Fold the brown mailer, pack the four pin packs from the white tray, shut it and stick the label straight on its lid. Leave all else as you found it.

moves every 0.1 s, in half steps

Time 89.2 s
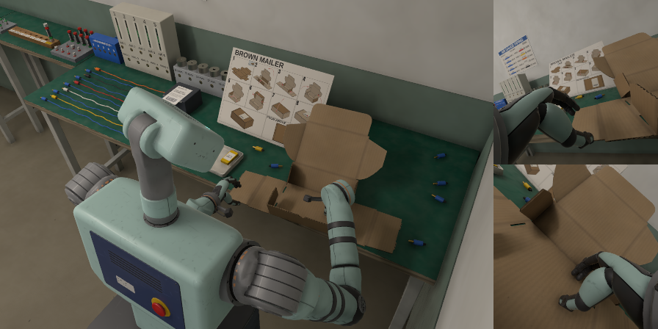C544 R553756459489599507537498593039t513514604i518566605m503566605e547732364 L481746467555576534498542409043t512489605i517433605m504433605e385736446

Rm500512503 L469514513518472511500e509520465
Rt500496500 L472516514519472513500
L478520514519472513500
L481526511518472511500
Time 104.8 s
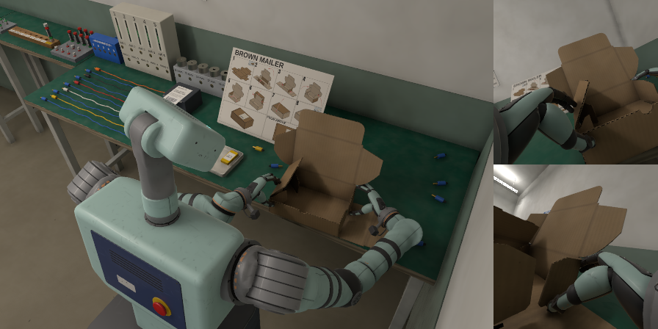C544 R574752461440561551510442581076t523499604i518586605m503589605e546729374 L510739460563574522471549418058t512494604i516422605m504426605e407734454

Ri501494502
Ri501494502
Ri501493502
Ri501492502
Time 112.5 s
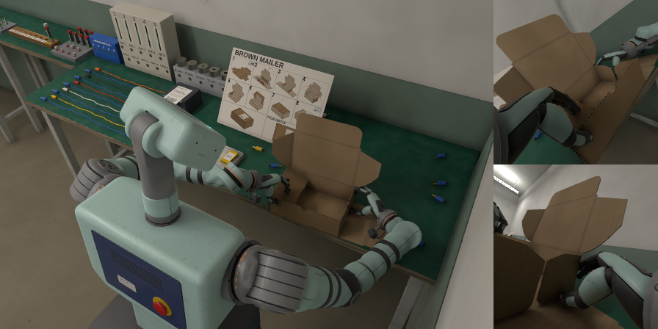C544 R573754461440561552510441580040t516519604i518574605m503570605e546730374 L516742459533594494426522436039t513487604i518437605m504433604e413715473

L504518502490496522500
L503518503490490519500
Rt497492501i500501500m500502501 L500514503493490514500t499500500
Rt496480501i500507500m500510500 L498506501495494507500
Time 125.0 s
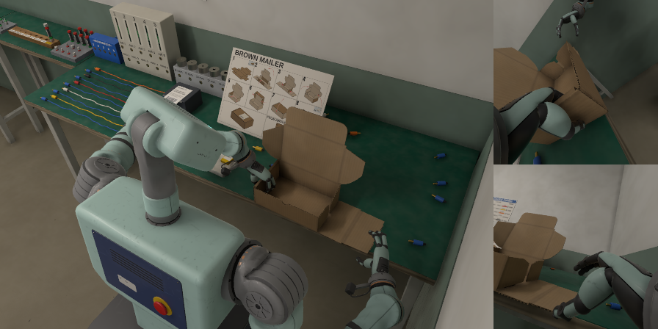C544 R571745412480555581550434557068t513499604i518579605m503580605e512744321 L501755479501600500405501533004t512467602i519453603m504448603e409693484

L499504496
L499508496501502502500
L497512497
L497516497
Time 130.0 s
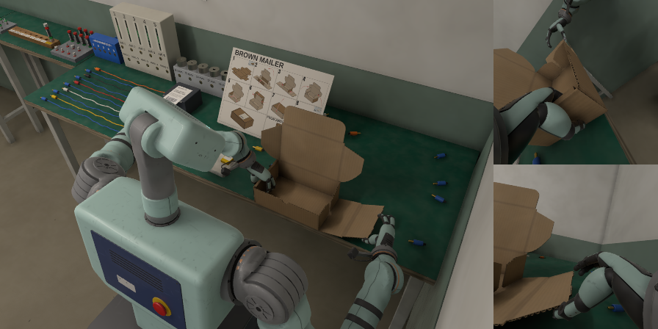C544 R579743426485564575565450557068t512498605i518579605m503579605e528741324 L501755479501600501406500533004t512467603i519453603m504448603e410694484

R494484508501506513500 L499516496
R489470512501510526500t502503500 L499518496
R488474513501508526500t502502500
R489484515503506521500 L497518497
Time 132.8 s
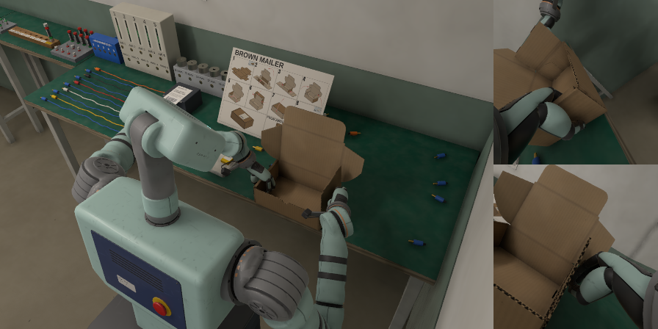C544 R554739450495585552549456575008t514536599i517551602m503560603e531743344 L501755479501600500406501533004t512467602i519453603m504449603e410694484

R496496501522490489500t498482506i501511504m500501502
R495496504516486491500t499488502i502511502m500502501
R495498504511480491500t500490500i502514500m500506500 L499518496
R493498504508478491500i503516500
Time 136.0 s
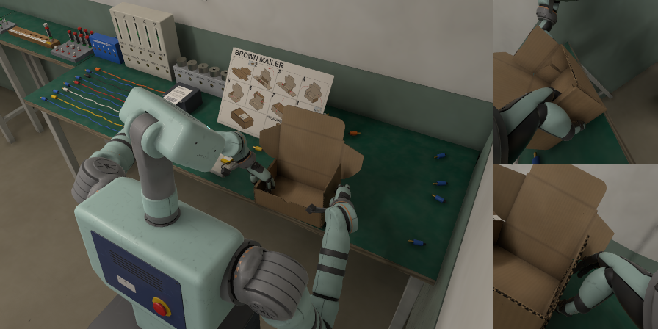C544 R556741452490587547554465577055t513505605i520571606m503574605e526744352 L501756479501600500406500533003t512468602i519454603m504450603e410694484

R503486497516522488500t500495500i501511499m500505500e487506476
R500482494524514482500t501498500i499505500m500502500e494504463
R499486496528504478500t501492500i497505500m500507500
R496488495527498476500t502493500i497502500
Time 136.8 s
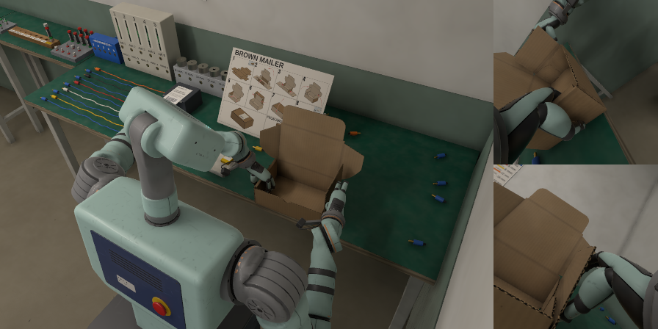C544 R555736452514567573544430556074t511495604i518582605m503582605e522746339 L501756479501600500406501533003t512468602i519453603m504450603e410694484

R500500500502498499500t504499500
Rt504500500
Rt503501500
hold
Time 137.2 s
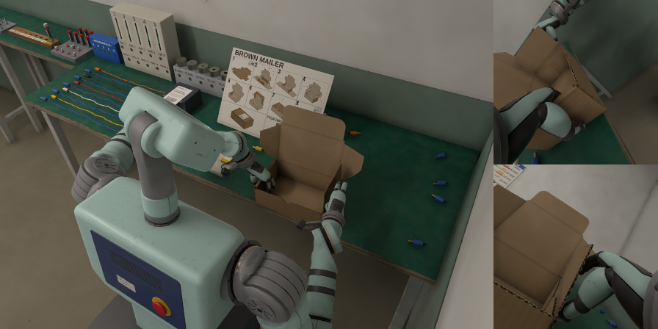C544 R555736452514566574542429556074t513495604i518582605m503582605e523745338 L501756479501600500406500533003t512468602i519453603m504450603e410694484

R501498502501494502500
R498498504501482502500t502501500
R497498505502476499500
R497498505502476499500
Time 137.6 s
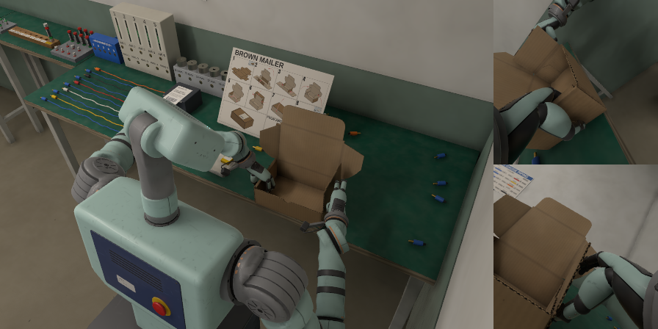C544 R554736452506566575536428560074t513496604i518582605m503582605e533742335 L501756479501600500406500533003t512468602i519453603m504450603e410694484

R500498503503482500500t502502501
hold
hold
Rt501502501
hold
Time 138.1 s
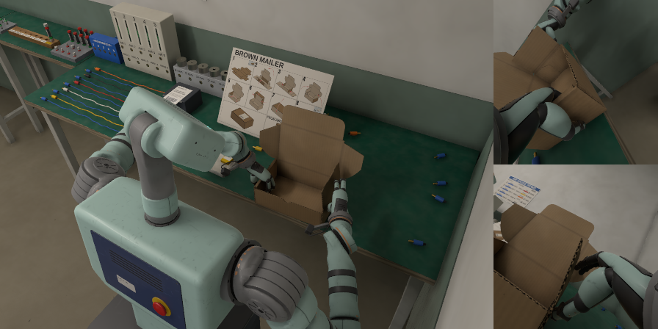C544 R554736453500565576531428562073t513496605i517582605m503582605e540738334 L501756479501600500406500533003t512468602i519453603m504450603e410694484

R500500503t501502500e487508506
Rt500502500i501499500m500499500e466520513
Rt500507501i500495501m500498500e451526516
Rt500512501i500492501m500496500e443526520
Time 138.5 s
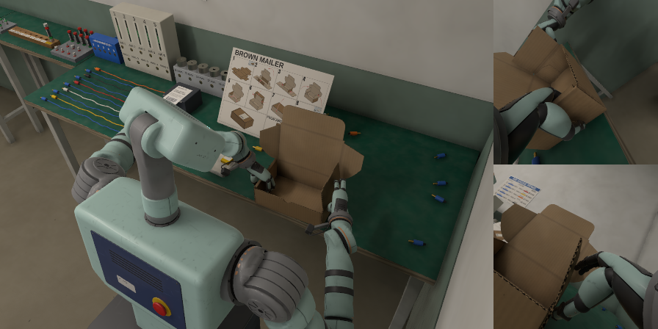C544 R554736453500565576531428562070t512498605i517581605m503581605e534741336 L501756479501600500406500533003t512468602i519453603m504450603e410694484

Rt501509501i500494501m500497500e436526527
Rt501503500i501498500m500499500e434524531
Rt501498500i501501500m500501500
Rt501497500i501502500m500502500
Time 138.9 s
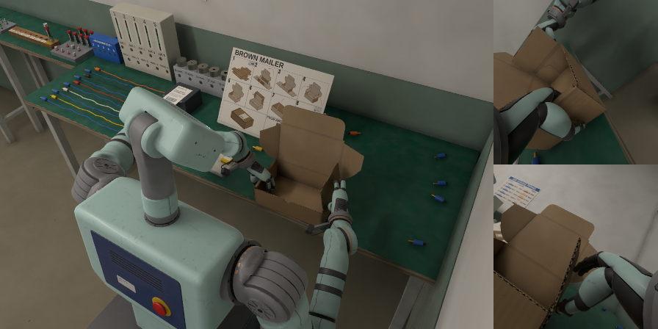C544 R554736453500565576531427562061t512504605i517577606m503579605e523746340 L501756479501600500406501533003t512468602i519453603m504450603e410694484

Rt501496500i500503500
hold
Rt501497499m500501500
R498498501497494500500i501502499
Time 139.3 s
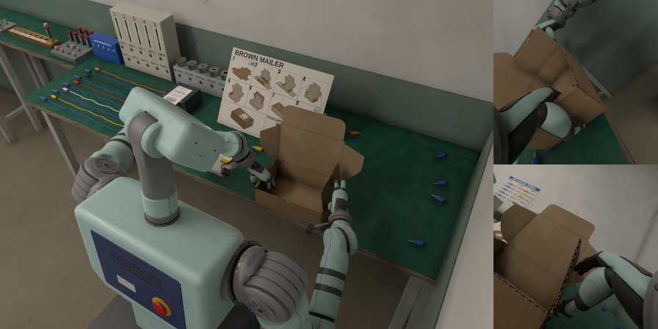C544 R554736453500565576531427561065t511501605i517579606m503580605e523746341 L501756479501600500406500533003t512468602i519453603m504450603e410694484

R497498503497484500500e547484490
R497500505496476501500t501498500
R497500505494472500500
R497500503494474500500
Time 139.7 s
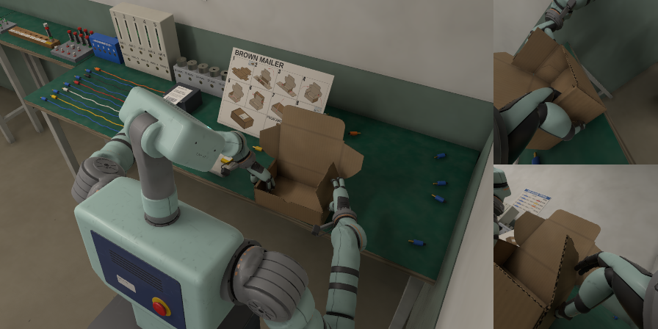C544 R553736454488567573520429568068t511500605i517581605m503581605e537740338 L501756479501600500406500533003t512468602i519453603m504450603e410694484

R498500504490478501500t502499500
R495500507487480498500t501499500
R495500507487480498500
R495500507486482499500
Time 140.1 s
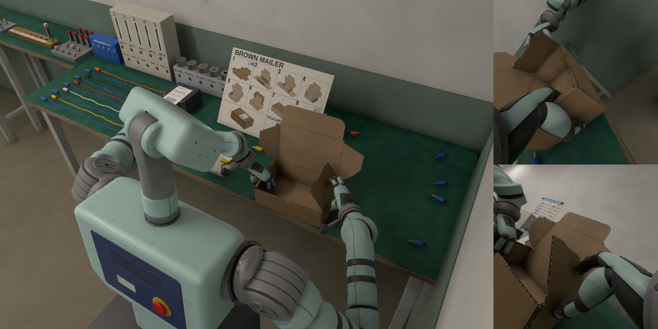C544 R552736455478573565509435576070t512499605i517581605m503581605e551732338 L501756479501600500406500533003t512468602i519453603m504450603e410694484

R495502507485486498500
R495502507483488496500
R495502507483490496500
R497502505486492496500
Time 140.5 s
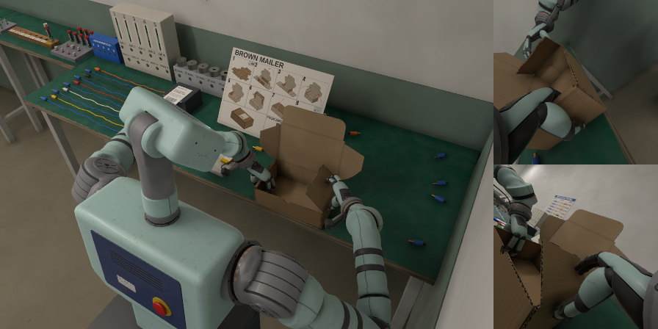C544 R551737455474580554500444583070t512498605i517581605m503581605e557727342 L501756479501600500406500533003t512468602i519453603m504450603e410694484

hold
R498498501497498500500
hold
hold
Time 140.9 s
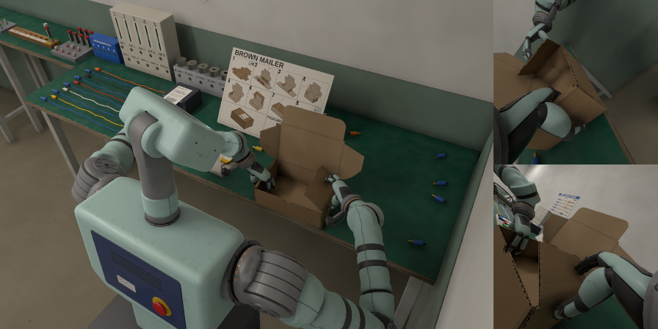C544 R551737456473582550498447585070t512498605i517581605m503581605e558725343 L501756479501600500406500533003t512468602i519453603m504450603e410694484

hold
Re482518507
Re459538517
R497500503e446548523
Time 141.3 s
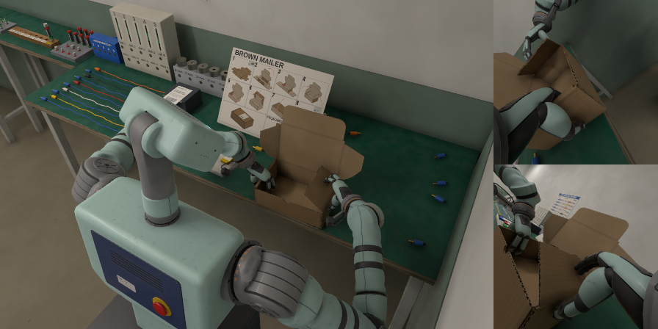C544 R551737456473582550498447585070t512498605i517581605m503581605e554729344 L501756479501600500406500533003t512468602i519453603m504450603e410694484

Re440546528
Re437542531
Re453528525
hold
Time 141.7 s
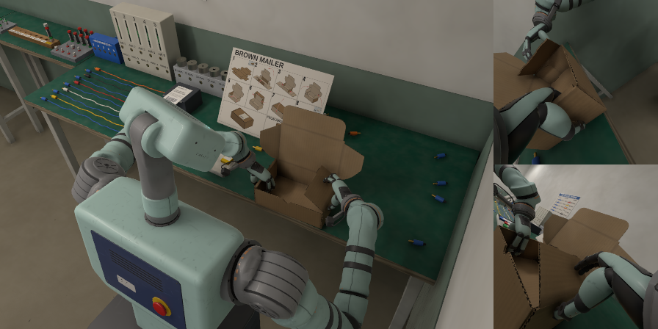C544 R551737456473582551498447585071t512498605i517581605m503581605e543737350 L501756479501600500406500533003t512468602i519453603m504450603e410694484

hold
R498504507483496496500
R496508511469494492500
R498510513464498489500
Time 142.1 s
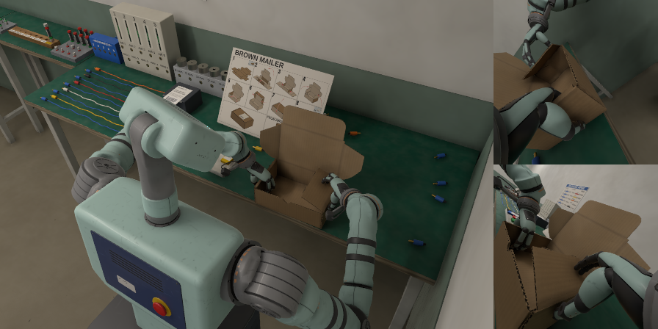C544 R550739457475589537494460592071t511498605i518581605m504581605e547735353 L501756479501600500406500533003t512468602i519453603m504450603e410694484

R499510511464500489500
R499512508467502489500t501502500i500498500m500497500
R498514507471504488500t501504500i500496500
R500514506474502488500t501508501i500494501m500495500e511484530
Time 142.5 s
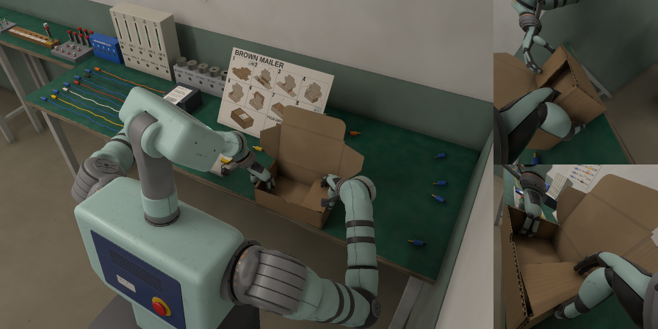C544 R550742458484598515493484598068t512499604i518578605m504580605e553728360 L501756479501600500406501533003t512468602i519453603m504450603e410694484

R500514503480500489500t501509501i500494501
R498516501486496491500t501510501i500494501m500494501
R497518497492492491500t502510501
Rt502510500i500496499m499494500
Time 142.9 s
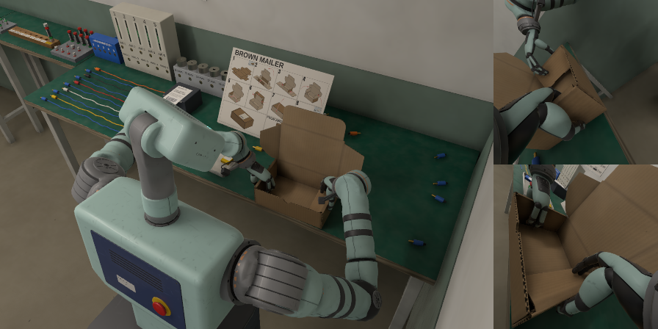C544 R550744457491599506489493599057t511506605i518571606m504579605e555726363 L501756479501600500406501533003t512468602i519453603m504450603e410694484

R499506498t502509500i500496500m499494500
Rt503510500i500496500m499492500
Rt503513499i500495500m499490500
Rt503509499i500498499m499491500
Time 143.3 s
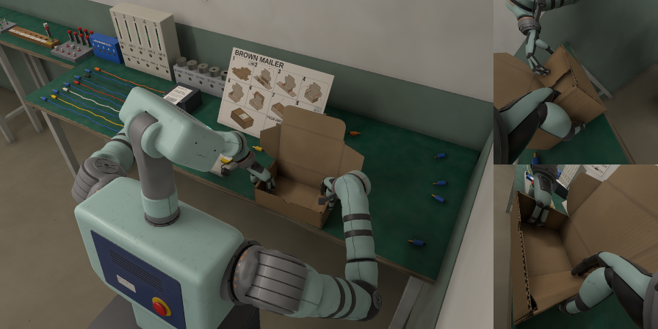C544 R550745457491599506488493599050t510508605i518566606m504576605e555726363 L501756479501600500406501533003t512468602i519453603m504450603e410694484

Rt503506500i500501500m499494500
Rt503502500i500504500m500496500
Rt503501500i500505500
R500502500500500500500t502501500i500502500m500498500
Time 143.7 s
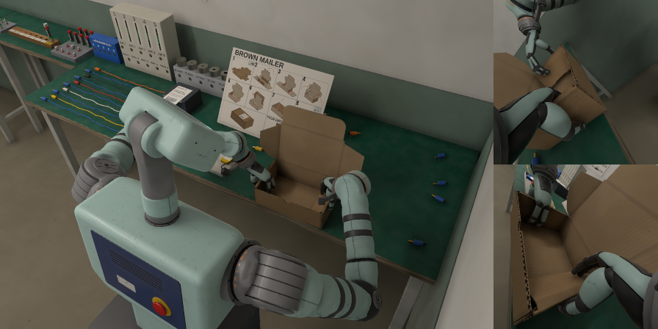C544 R550745457491599506488493599053t510507604i518570606m504576605e555726363 L501756479501600500406501533003t512468602i519453603m504450603e410694484

R497506497502496496500t500501500i500499500m500499500
R495512494503490495500t503504500i500497500m499498500
R496514493505486496500t503514499i500491499m499494500
R499512493505482496500t503511500i500494500m499495500
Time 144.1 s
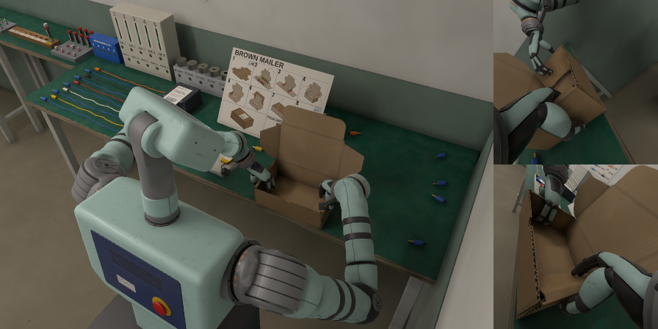C544 R550747456495600508479491597047t510511604i518564605m504576605e554727362 L501756479501600500406501533003t512468602i519453603m504450603e410694484

R498512494506478498500t503512499i500494499m500492499
R495512494506474498500t503511499i500494499m500490499
R495512494506470498500t503512498i500493498m500489499
R496512495503468497500t504513498i500493498m500491499
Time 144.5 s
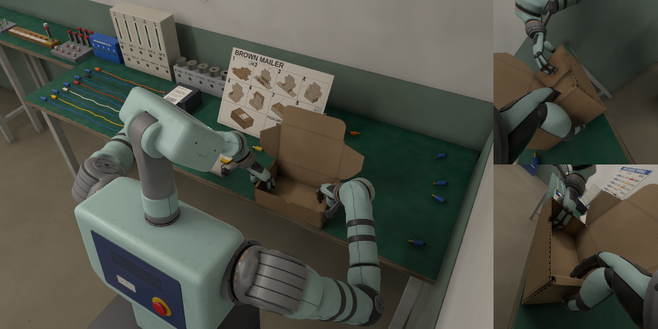C544 R549749454495599510459489591034t510517604i518558604m504568605e555727360 L501756479501600500406500533003t512468602i519453603m504450603e410694484

R497516497493468495500t504514498i499493499m500492500
R499520496485468492500t504515497i499493499
R496522495482468489500t503515497i500492499m500495500
R496522495485472489500t503515497i500491498m500495499
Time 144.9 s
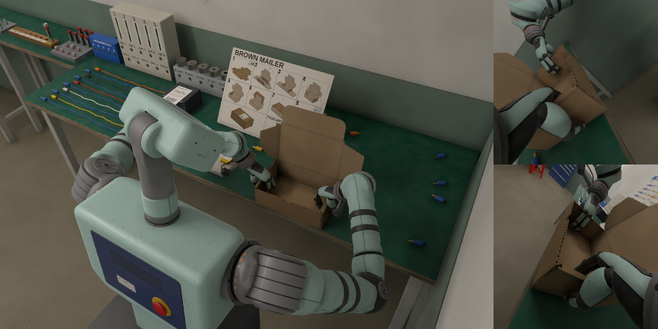C544 R549752453502600499438501579025t510522603i518556604m504563605e558722366 L501756479501600500406501533003t512467602i519453603m504449603e410694484

R500518494495484497500t504516497i500489498m500494499
R503514495504494505500t505517496i499488497
R505514493508498509500t505518495m500494499e487518488
R505514493508500509500t505519494m500493498
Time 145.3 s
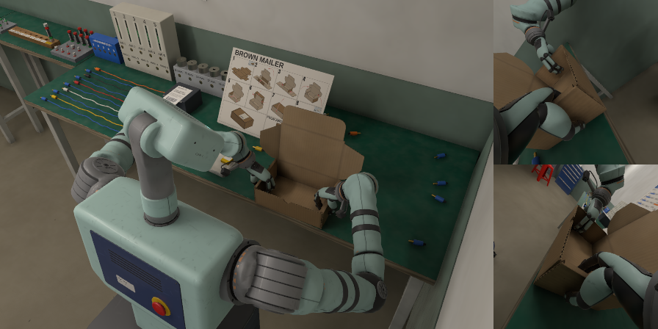C544 R549752453499600502434498576023t510524603i517556604m504562605e558722366 L501756479501600500406501533003t512467602i519453603m504449603e410694484

R505514493508500509500t505519494i500486496
R505514493511500509500
R506514495511500509500t505519493i500484495m500492498
R506512495508500509500t505520493
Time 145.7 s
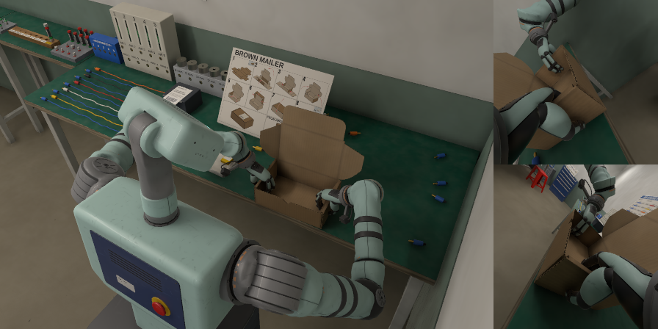C544 R550753452492599510435487575021t510527602i518557605m504563605e557725363 L501756479501600500406501533003t512467602i519453603m504449603e410694484

R506512495508500509500
R506512495509500508500t505520493i499481494m500490497
hold
Rt505520492i499479492m500488496
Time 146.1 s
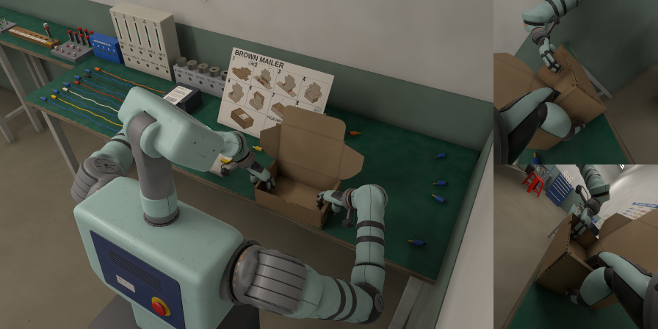C544 R550753452488598515435481574020t510529602i517559605m504564606e556726361 L501756479501600500406501533003t512467602i519453603m504449603e410694484

hold
Rt505521491i500477491
hold
Rt505523490i500477491m500487496
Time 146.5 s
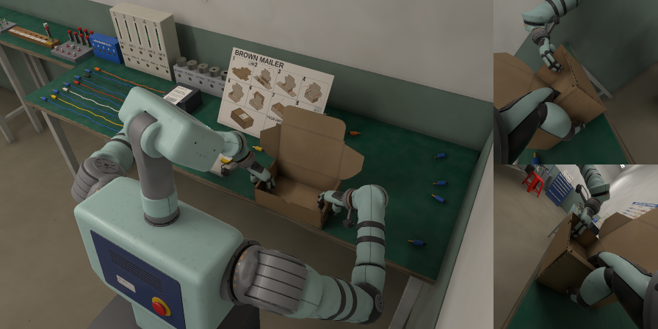C544 R551753452488598515436481574013t511531601i518554604m504560604e556726361 L501756479501600500406501533003t512467602i519453603m504449603e410694484

Rt505524489i499477491
Rt504525488m500488496
Rt505524488i497484493
Rt507525487i501482492
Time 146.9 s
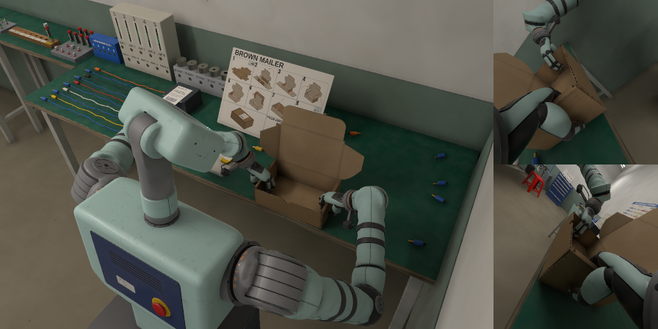C544 R551753451488598514436481574004t509534600i516548603m503553603e556726361 L501756479501600501406500533003t512467602i519453603m504449603e410694484

hold
R498502504
R500498506
R500496506
R500492506
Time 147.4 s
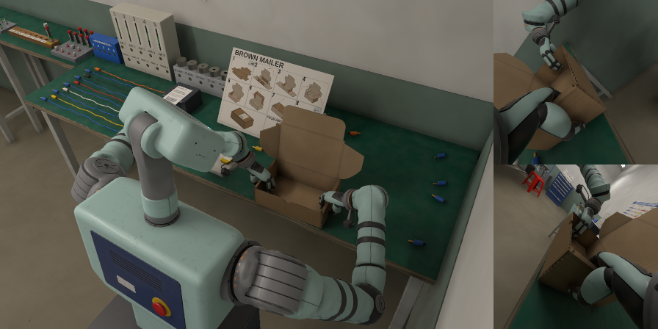C544 R551753451488598514436482574004t509534601i516547603m503553603e556726361 L501756479501600500406500533003t512467602i519453603m504449603e410694484

hold
hold
hold
R498498501508500506500t504514494i501491496m500496498
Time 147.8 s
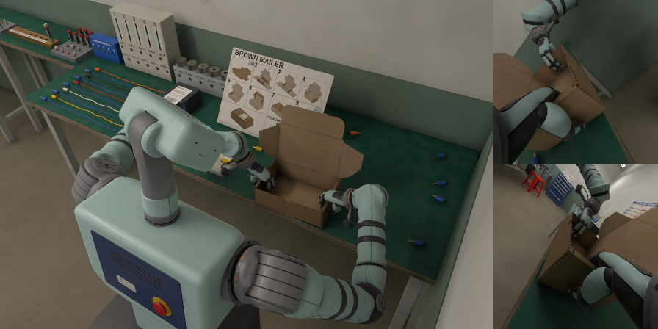C544 R551753452488598514436482574004t509534601i516548603m503553603e556726361 L501756479501600500406500533003t512467602i519453603m504449603e410694484

R500498500515500514500t500499500i500499500m500499500
R499500498516500515500i500501500m500501500
R499500498516500512500
R499502498511500509500
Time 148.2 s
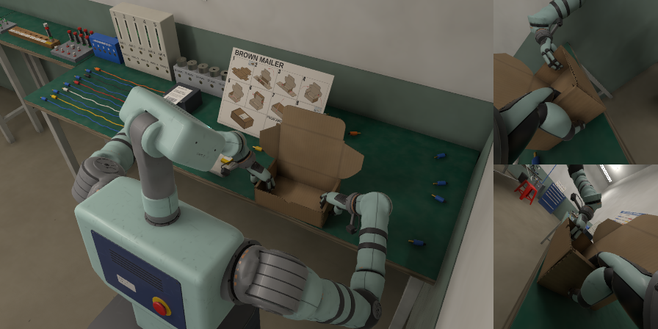C544 R551753452480595523437470572008t507531601i516549604m503554603e553729359 L501756479501600500406501533003t512467602i519453603m504449603e410694484

R500504500
R498506501i500499500
R498508501t506493503i502505501m500502502
R497508500t506499502i501501501
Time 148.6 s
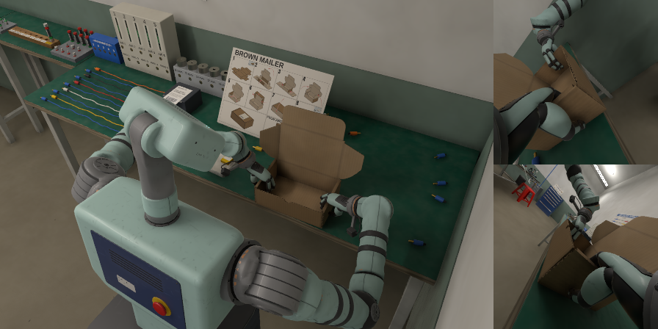C544 R551753452477594526438466571009t507530601i516549604m503555603e553729358 L501756479501600500406501533003t512467602i519453603m504449603e410694484

R499508498t505508499i501495499m500499500
R500506500t502516495i500490497m500495498
R500508500t501512496i500494498m500496499
Rt501508498i500501500m501500500
